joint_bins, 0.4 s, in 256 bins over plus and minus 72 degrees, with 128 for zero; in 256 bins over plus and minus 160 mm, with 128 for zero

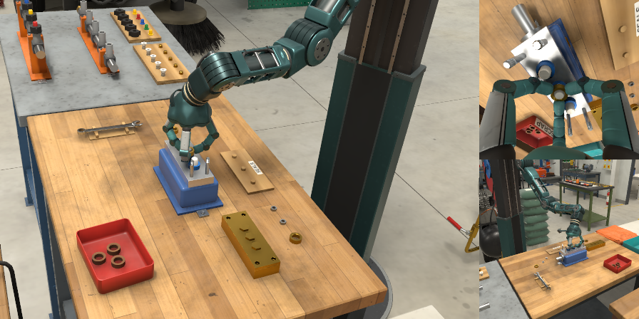R joints 13 35 61 -39 -87 -103, 553 -182 93, 0 0 -100, 2 100 0, 21, tips 0 -19 135, 16 9 135, -16 9 135. Torso joints 837. Base. Camera 1417 469 807, -72 -43 -55, -56 82 9

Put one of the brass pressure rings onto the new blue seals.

128 128 127 128 129 129 47 128 122 130 136 134 133 120 134 132 128 128 128 128
